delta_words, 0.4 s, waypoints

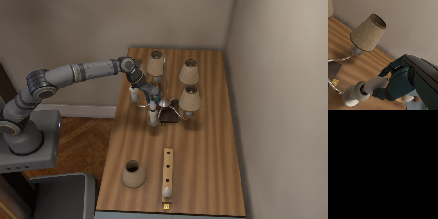R -44 929 851, 1 100 2, 93 0 -37, 12, tips 9 21 105, 16 55 105, 5 38 59. Base. Camera 1165, 0 76 65, 100 -1 0

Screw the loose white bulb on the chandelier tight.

R right 0 open 7t503495499i496506499m500500500 B500500500
